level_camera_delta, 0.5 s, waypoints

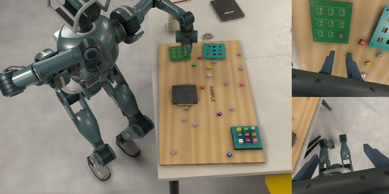R -270 1076 984, 0 100 0, -75 0 -66, 110. L 110 1350 1474, 0 100 0, 99 0 -11, 28. Base. Camera 1450, -6 76 65, 100 8 0

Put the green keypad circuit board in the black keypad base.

R500500500 L496530537500481501500 B500500500
